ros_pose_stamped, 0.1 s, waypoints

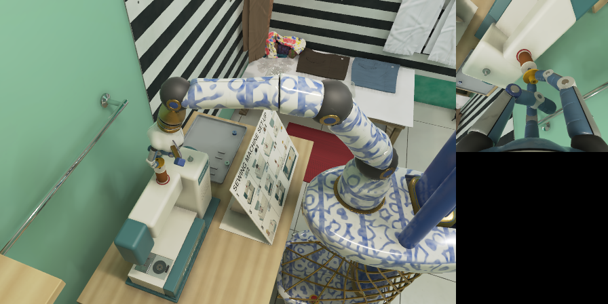R 657 100 372, 31 0 -95, 95 8 31, 23, tips 0 28 102, 14 7 148, -14 7 148. Base. Camera 391 650 1102, 9 -63 -77, -99 -13 -1
pose: {position: {x: 0.6569, y: 0.1000, z: 0.3721}, orientation: {x: 0.669, y: 0.727, z: 0.107, w: 0.115}}
gripper: {position: 0.0233}
thumb: {thumb_x: 0.0000, thumb_y: 0.0282, thumb_z: 0.1019}
index: {index_x: 0.0136, index_y: 0.0067, index_z: 0.1476}
middle: {middle_x: -0.0137, middle_y: 0.0072, middle_z: 0.1483}
base: {forward: 0.0000, left: 0.0000, turn_left: 0.000}

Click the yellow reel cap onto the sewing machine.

pose: {position: {x: 0.6569, y: 0.1002, z: 0.3626}, orientation: {x: 0.669, y: 0.727, z: 0.107, w: 0.115}}
gripper: {position: 0.0204}
thumb: {thumb_x: 0.0000, thumb_y: 0.0280, thumb_z: 0.1023}
index: {index_x: 0.0118, index_y: 0.0067, index_z: 0.1469}
middle: {middle_x: -0.0104, middle_y: 0.0061, middle_z: 0.1465}
base: {forward: 0.0002, left: 0.0000, turn_left: 0.000}
